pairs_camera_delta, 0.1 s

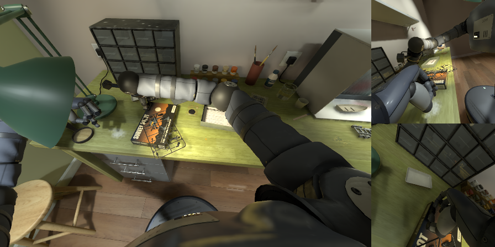R -181 -90 613, 0 62 78, 11 -78 62, 10, tips 18 29 107, 18 63 108, 6 44 65, -10 43 57, -22 41 52. L -326 3 453, 51 72 46, -85 50 15, 0, tips 21 -44 80, 17 -47 124, 6 -43 74, -10 -40 66, -22 -39 60. Camera 467, 0 -62 -78

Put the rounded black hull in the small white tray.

R: position x=-4 y=-17 z=-3 rotation rx=-0.3 ry=-1.7 rz=-2.2 grip=-10 thumb thumb_x=+0 thumb_y=+2 thumb_z=-2 index index_x=+0 index_y=-5 index_z=-2 middle middle_x=+0 middle_y=+0 middle_z=+0 ring ring_x=+0 ring_y=-1 ring_z=+0 little little_x=+0 little_y=+0 little_z=+0 | L: position x=+0 y=+0 z=+0 thumb thumb_x=+0 thumb_y=+0 thumb_z=+0 index index_x=+0 index_y=+0 index_z=+0 middle middle_x=+0 middle_y=+0 middle_z=+0 ring ring_x=+0 ring_y=+1 ring_z=+1 little little_x=+0 little_y=+0 little_z=+0
